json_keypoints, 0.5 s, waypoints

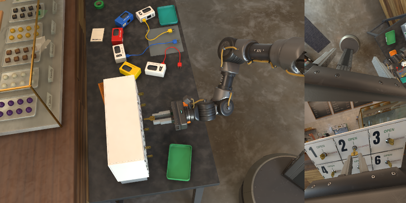R 420 -637 201, 77 -64 -1, -64 -77 0, 19. L 382 -56 532, 0 0 -100, 0 -100 0, 110. Camera 789 -191 1298, -33 -40 -86, -68 73 -8
{"right": {"points": [327.4, -561.0, 201.9, 432.3, -622.4, 200.5, 407.6, -652.4, 200.6]}, "left": {"points": [382.4, -55.9, 651.5, 382.3, -120.8, 531.5, 382.2, 9.2, 531.5]}}

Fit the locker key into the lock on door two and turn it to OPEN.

{"right": {"points": [331.9, -564.0, 212.7, 429.9, -633.1, 201.6, 417.1, -648.5, 201.6]}, "left": {"points": [382.5, -56.0, 651.5, 382.4, -121.0, 531.5, 382.3, 9.0, 531.5]}}
